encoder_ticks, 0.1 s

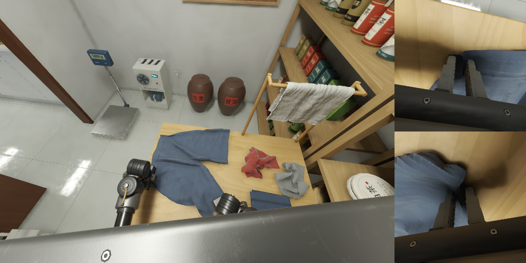R joints -19 15 -39 116 -11 -92 122, 191 -123 815, 0 1 -100, -93 -36 0, 18. L joints -6 -1 -5 102 -12 -96 90, 372 210 815, 1 -1 -100, 96 -28 1, 17. Torso joints 915. Base. Head -6 54. Camera 121 -8 1601, 58 -6 -81, -10 -100 0
1831,2220,1602,3371,1918,999,3436,18,1985,2036,1997,3203,1914,957,3071,17,915,0,0,2048,1984,2666

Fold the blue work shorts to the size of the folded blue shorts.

1833,2221,1601,3367,1919,1002,3437,17,1985,2037,1997,3198,1914,961,3069,16,915,0,0,2048,1984,2666
